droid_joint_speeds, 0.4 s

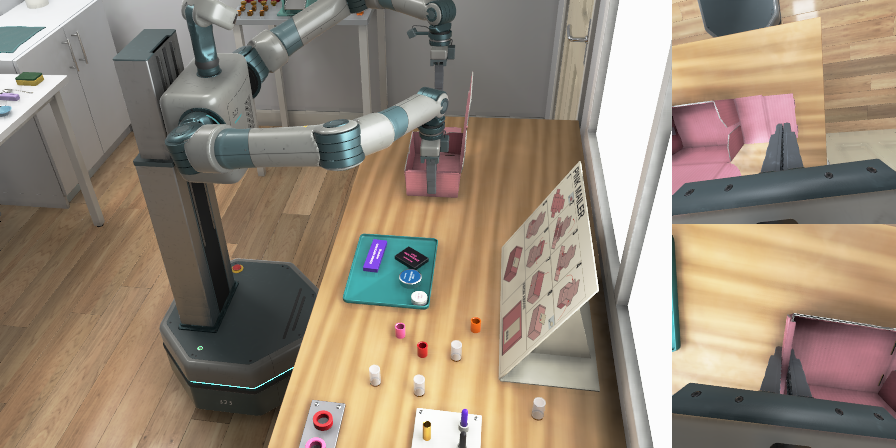R joints 103 18 -104 84 -77 81 -117, 664 -54 29, 2 0 -100, -1 100 0, 9. L joints 116 45 -110 87 112 -86 40, 654 308 120, 0 -10 -99, -2 99 -10, 1. Torso joints 546. Base. Camera 787 -1622 1104, -20 77 -60, 98 19 -8

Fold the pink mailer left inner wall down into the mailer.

[-0.06, 0.15, 0.09, 0.08, 0.03, -0.14, -0.06, 1.00, -0.14, 0.14, -0.09, -0.06, -0.16, 0.10, -0.23, 0.58, 0.000, 0.000, 0.000, 0.000]
